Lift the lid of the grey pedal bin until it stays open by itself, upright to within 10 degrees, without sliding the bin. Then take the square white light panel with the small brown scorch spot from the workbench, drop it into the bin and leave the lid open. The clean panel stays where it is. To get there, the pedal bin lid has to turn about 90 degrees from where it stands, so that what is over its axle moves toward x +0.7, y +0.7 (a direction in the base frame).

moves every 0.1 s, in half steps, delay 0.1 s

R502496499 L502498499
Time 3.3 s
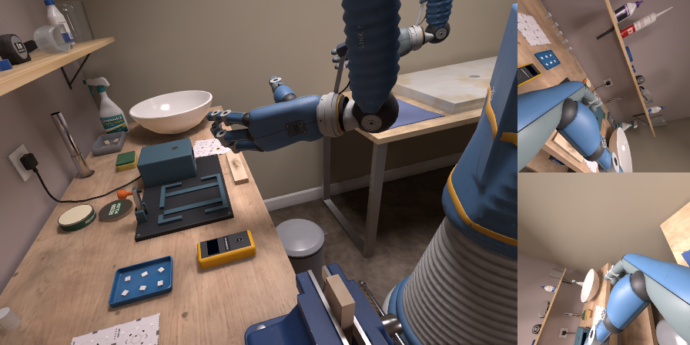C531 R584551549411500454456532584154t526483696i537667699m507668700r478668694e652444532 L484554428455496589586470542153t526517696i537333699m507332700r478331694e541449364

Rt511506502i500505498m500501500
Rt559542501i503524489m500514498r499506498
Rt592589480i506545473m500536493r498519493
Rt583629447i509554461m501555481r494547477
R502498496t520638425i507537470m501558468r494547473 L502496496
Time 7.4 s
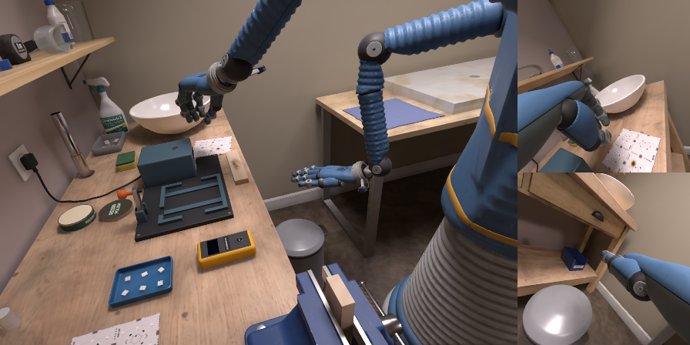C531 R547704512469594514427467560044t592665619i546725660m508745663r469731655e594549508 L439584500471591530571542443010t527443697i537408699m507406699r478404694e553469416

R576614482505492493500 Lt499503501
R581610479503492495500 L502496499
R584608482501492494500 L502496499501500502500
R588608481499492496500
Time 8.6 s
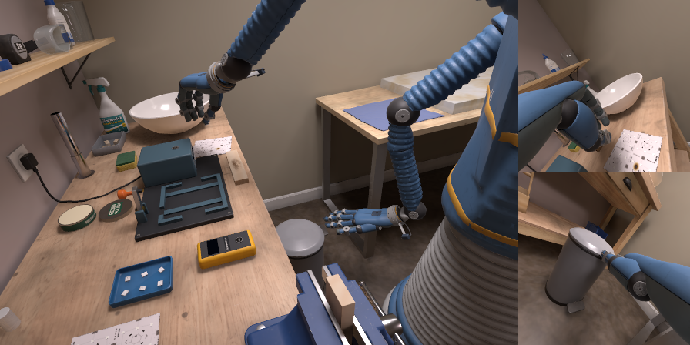C531 R590764501478597512416474547044t592665619i546725660m508745663r469731655e624607497 L437584502468591528568542440014t526445698i537405700m507405699r478404694e554471418

R545548491
hold
hold
hold
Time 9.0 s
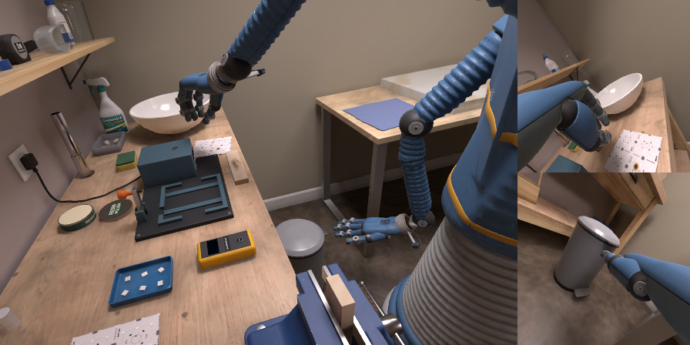C531 R597773500478597511414476546044t592665619i546725660m508745663r469731655e630612495 L437584502468591528568542440014t526445698i537405700m507405699r478404694e554471418

hold
hold
R502496499500498500500
L506494498
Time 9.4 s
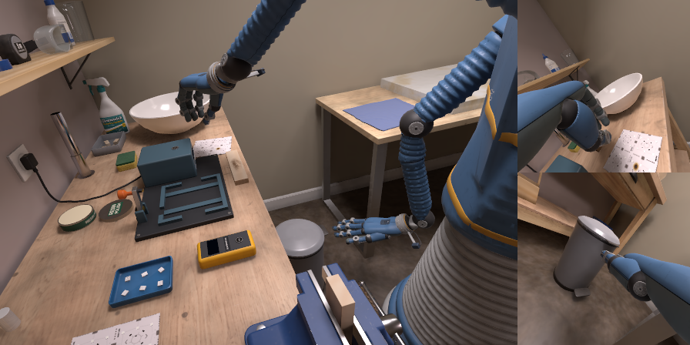C531 R597773500479597511414476546044t592665619i546725660m508745663r469731655e630612495 L437584502468591528568542440014t526445698i537405700m507405699r478404694e554471418

hold
L506494498
R500496500
hold
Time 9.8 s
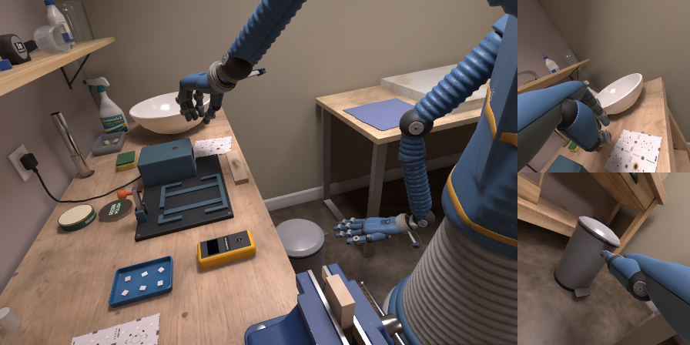C531 R597773500479597511414476545044t592665619i546725660m508745663r469731655e630612495 L438584502468591528568542440014t526445698i537405700m507405699r478404694e554471418

hold
R485496494
R470496491
R446496488500502500500
R436494485
R436494485
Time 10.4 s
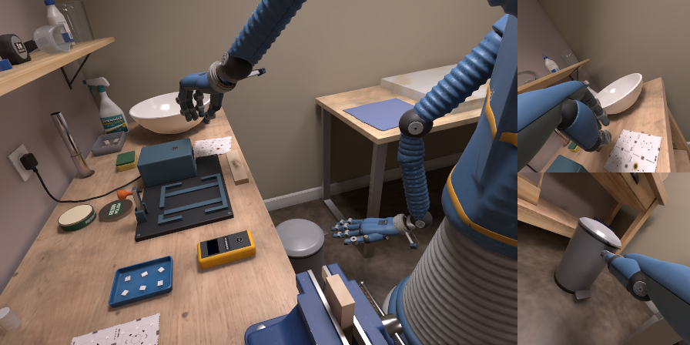C531 R593773499479597511414476545044t592665619i546725660m508745663r469731655e629612494 L438584502468591528568542440014t526445698i537405700m507405699r478404694e554471418

R447490487
R467480491
R479466494
R492456496
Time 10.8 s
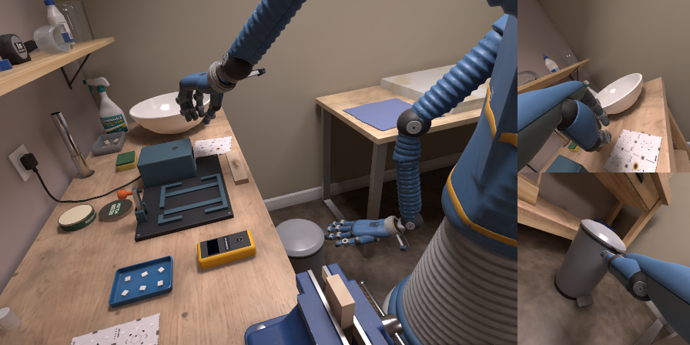C531 R584772497479597511414476546044t592665619i546725660m508745663r469731655e626610492 L438584502468591528568542440014t526445698i537405700m507405699r478404694e554471418

R497454497
R500452500
R500448500
R494434499i501506492
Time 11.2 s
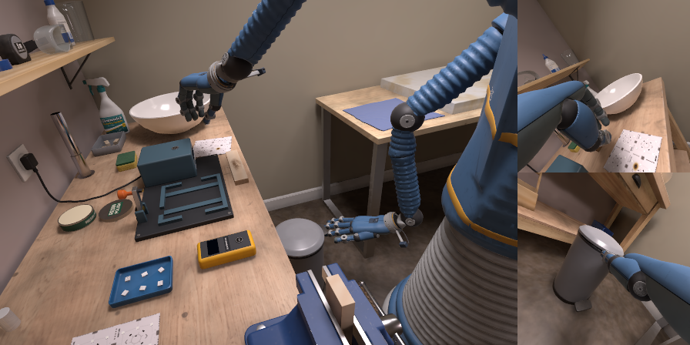C531 R583765496479597511415476546044t592665619i546724661m508745663r469731655e620604494 L438584502468591528568542440014t526445698i537405700m507405699r478404694e554471418

R489420499i501506491
R479400497i501506490
R472388495i501506490e439404533
R458378490i501505491e443396544
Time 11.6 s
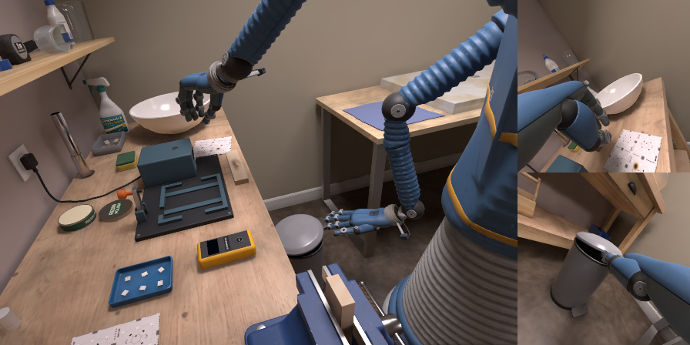C531 R582753496478597512415476546045t592665619i547727658m508745663r469731655e612594497 L438584502468591528568542440014t526445698i537405700m507405699r478404694e554471418

R449374488i500502495e445390543
R438374484i500502497
R432378484i501506492
R422386481e458392519
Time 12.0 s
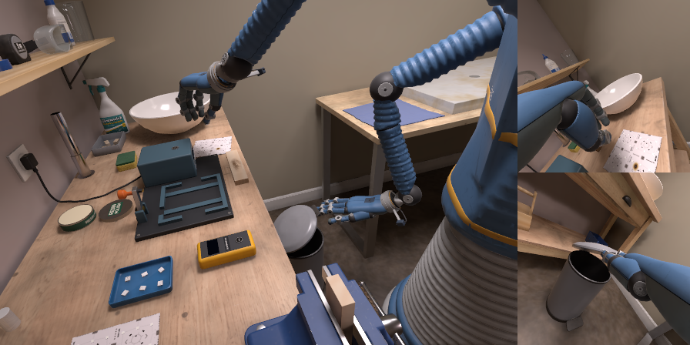C531 R574732494479597512415476546046t592665619i547729651m508745663r469731655e602576503 L438584502468591528568542440014t526445698i537405700m507405699r478404694e554471418

R412392479i500500501e472402529 L503494497
R403402477i500497505e477410522
R396408475i500496507e475416505
R392420473i501498504e474424488
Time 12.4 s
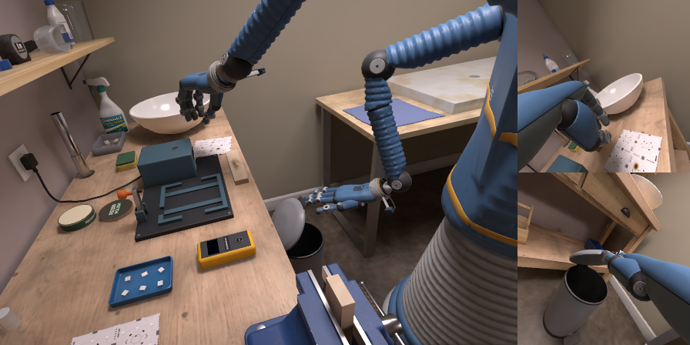C531 R558713490480597512415476546047t592665619i547731651m508745663r469731655e595555506 L438584502468591528568542440014t526445698i537405700m507405699r478404694e554470418

R390430471i501500500e485444497
R392442473i501499501e495466509
R397452473e498480507
R410464479i500499502
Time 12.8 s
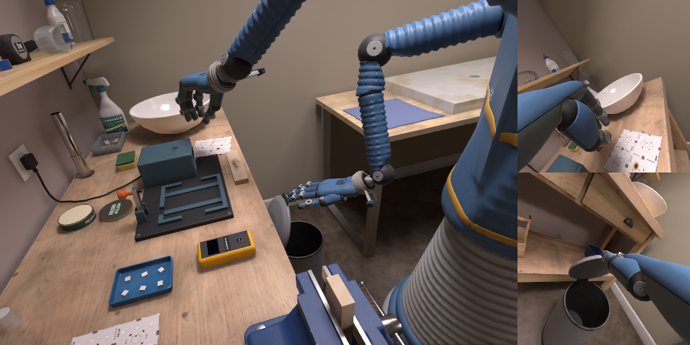C531 R542703486480597512414477546046t592665619i547729653m508745663r469731655e592547506 L438584501468591528568542441014t526445698i537405700m507405699r478404694e555470418

R425474482
R438482484
R449488485e503516500
R460492489i500501499e510524515
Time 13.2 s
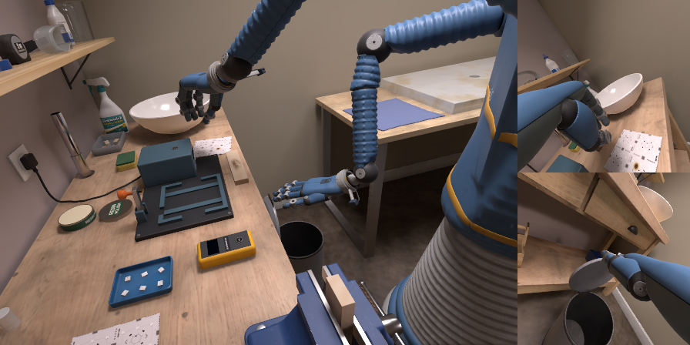C531 R526698483480597512414477546046t592665619i547728655m508745663r469731655e591544503 L438584501468591528568542441014t526445698i537405700m507405699r478404694e555470418

R475492495e513526525
R512482505
R550472513
R581464519
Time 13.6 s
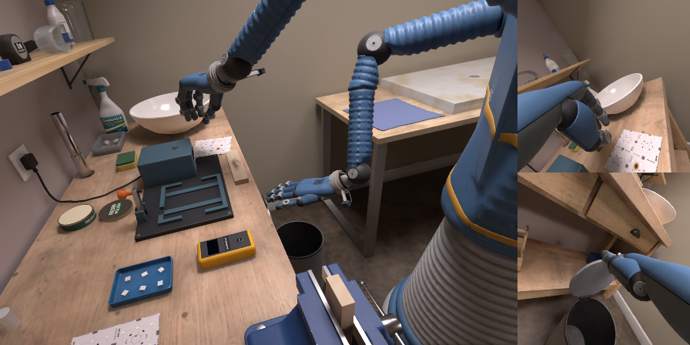C531 R522697482480597512414477546046t592665619i547729655m508745663r469731655e592545506 L438584501468591528568542441014t526445698i537405700m507405699r478404694e555470418

R585464521
R562476516
R535488510
hold
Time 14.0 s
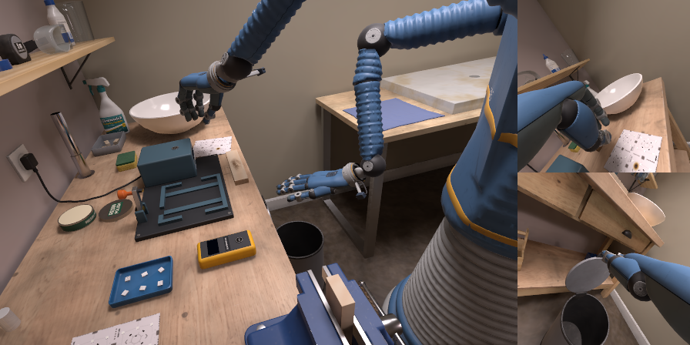C531 R534691484478597512415475546046t592665619i547729655m508745663r469731655e594540512 L438584501468591528568542440014t526445698i537405700m507405699r478404694e555470418

hold
hold
hold
hold
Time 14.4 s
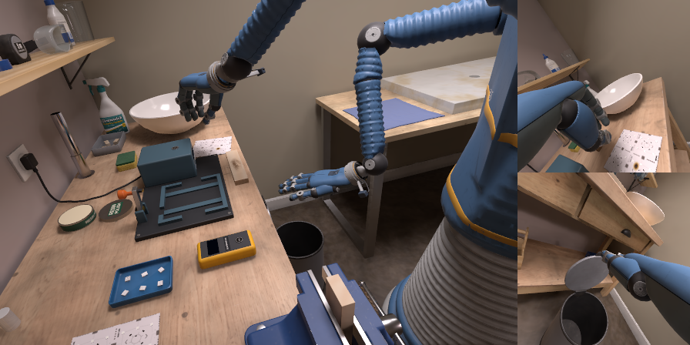C531 R536691485479597511414476546046t592665619i547729655m508745663r469731655e594540513 L438584501468591528568542441014t526445698i537405700m507405699r478404694e555471418

hold
R503498500
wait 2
Rt505497501i499498503m500499500
R503496500t529472516i497485516m500492508r501497504
Rt534428546i494470528m499466525r503485515
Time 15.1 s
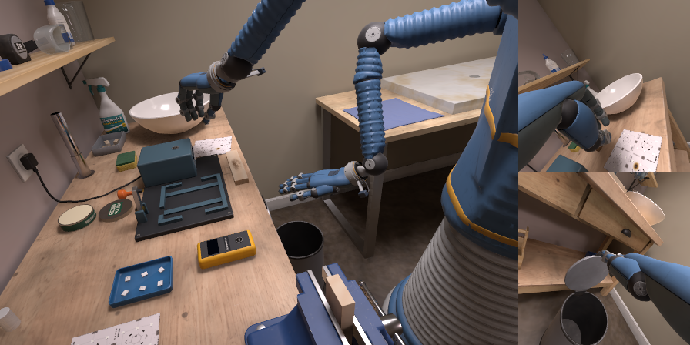C531 R536691485479597511414476546047t594663620i546728656m508744663r469731655e594540513 L438584502468591528568542440014t526445698i537405700m507405699r478404694e555470418

Rt502383569i492447537m499449531r506460530
Rt434359565i493459526m499443524r507455529
Rt403382536m500458513r506455522
Rt431434509i499487505m500474505r503474511
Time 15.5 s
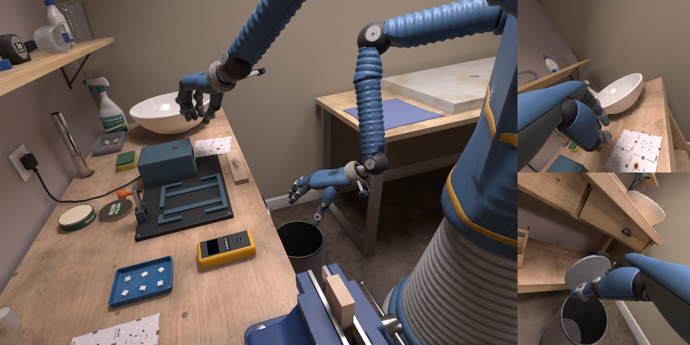C531 R536691485479597512414476546140t564512701i537675695m507680697r477683689e594539513 L438584501468591528568542441014t526445698i537405700m507405699r478404694e555470418

Rt463473496i500492503r501486505
Rt491490497
Rt492495498
Rt497497499
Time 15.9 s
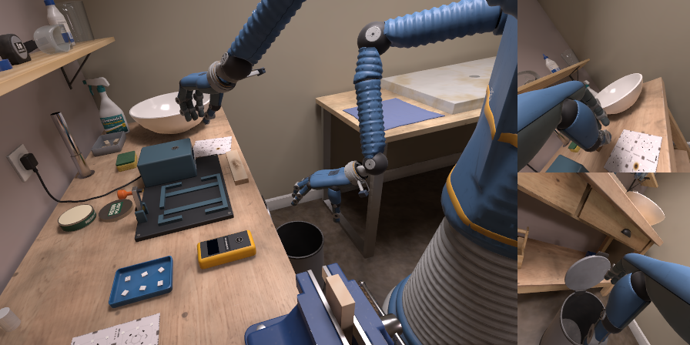C531 R536691485479597511414476546154t529483697i537667698m507668699r478669694e594539513 L438584501468591528568542441014t526445698i537405700m507405699r478404694e555470418

hold
R498492501501500504500t499512502i500489502m500493501r500494500
R488472510503496510500t500518502i500483502m500487501r500488500
R477448522505492519500t500514501i500484501m500488500r500488500
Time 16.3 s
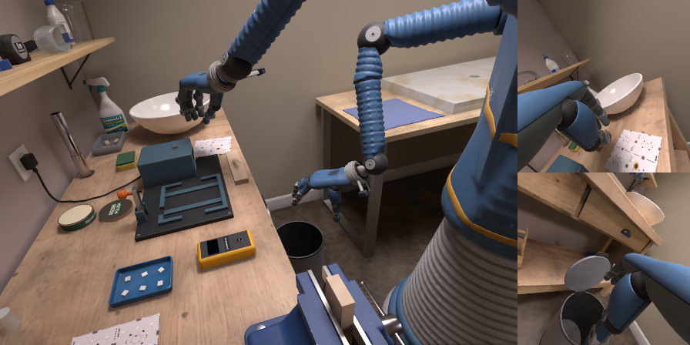C531 R536691485478597512415475546148t527489698i537661699m507665700r478665694e594540513 L438584501468591528568542441014t526445698i537405700m507405699r478404694e555470418

R461420535509490529500t500510500i500489500m500489500r500488500
R452404542511488535500t499510500i500490500m500489500r500488500 L503500503
R446394547512486539500t499511500i500489500m500488500r500488500e510472528 L501514507
R444392549512484539500t500511500i500489500m500488500r500488500 L497532515
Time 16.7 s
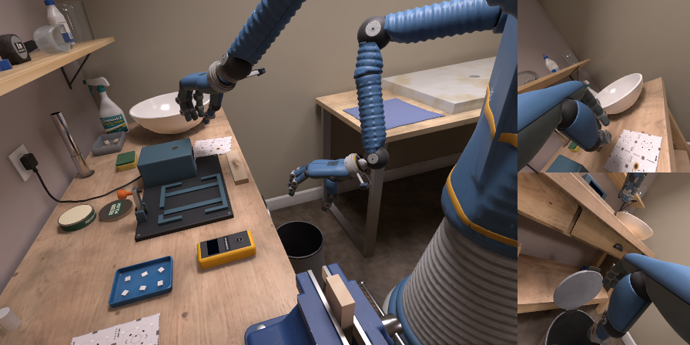C531 R527676492459590515418456537112t526507698i537642700m507647700r478647694e595534516 L438584502468591528568542440014t526445698i537405700m507405699r478404694e554471418

R441392548513484541500t500510500i500489500m500488500r500488500 L495552522
R441394548513486541500t500509500i500489500m500488500r500488500 L493564529
R440394547512486542500t500509500i500489500m500488500r500488500 L491570530
R439394548512486542500t500508500i500488500m500488500r500488500 L492570528
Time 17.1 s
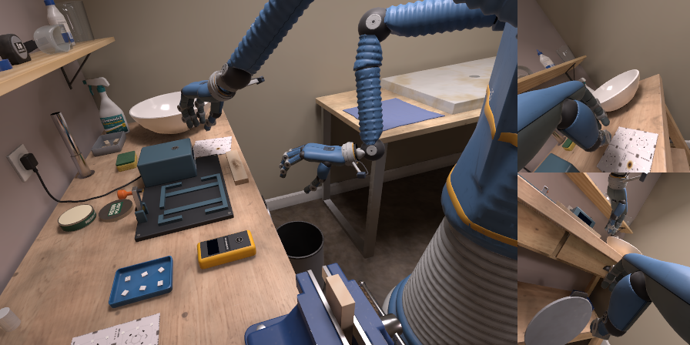C531 R516657500438577517428436526086t526518698i537628700m507632700r478632694e596529520 L436595506469591527569541440014t526445698i537405700m507405699r478404694e551480422

R436394548512486542500t500509500i500488500m500488500r500488500 L494562524
R435396546513486541500t500509500i500488500m500487500r500488500 L496554517
R430396545513486541500t500509500i500489500m500487500r500488500 L499544511
R430398545512486539500t500510500i500494500m500489500r500490500 L501536504
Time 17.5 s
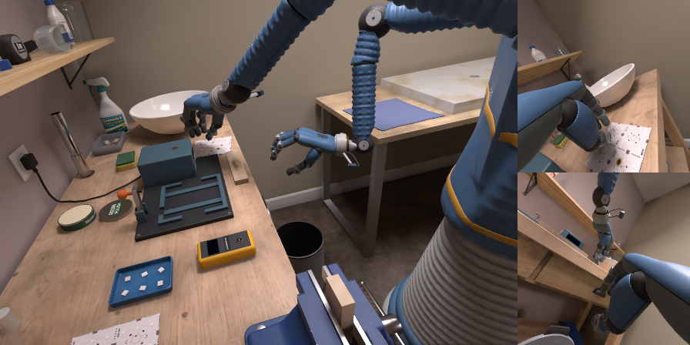C531 R505642507423562515440421517063t526528698i537615700m507618700r478619694e597527521 L435604510469591527569541440014t526445698i537405700m507405699r478404694e550488424

R428398544512486539500t500510500i500496500m500494500r500495500 L503530500e476546496
R431404542511488538500t500502499i500497499m500498499r500497500 L503522497
R440418534510490534500t500501500i500499500m500499500r500499500 L503516497
R456438526506494526500t500502500i500499500m500499500 L503508497
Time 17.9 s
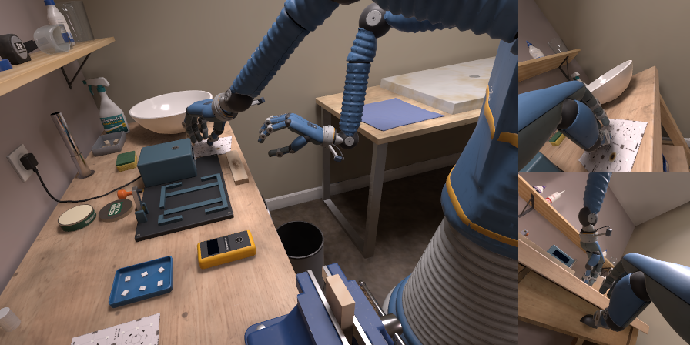C531 R491623515409540511460409506048t526535698i537609699m507610699r478611694e598527523 L434610510468591528568542441013t526444698i537405700m507405699r478404694e548494425

R477462513504496515500t501509499i500496500m500497500 L503504497
Rt500504500i500501500m500500499
Ri500501500m500501500 Lt500502501
hold
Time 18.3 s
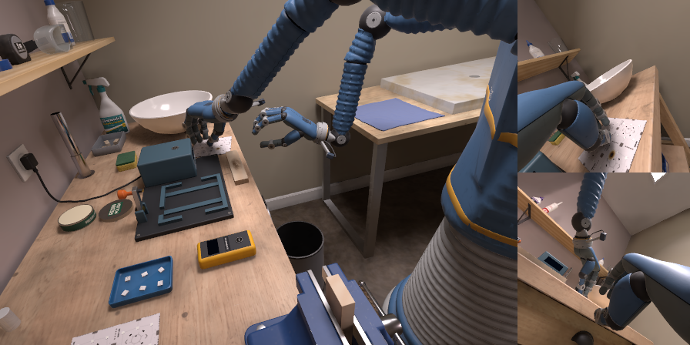C531 R488618516407535510466406504043t527541698i537609700m507609699r478611694e598527523 L435610510468591528568542441012t526443697i537405700m507405699r478404694e548494425

Lt500503501
hold
Lt500504501
hold
R499496498
Lt500505501
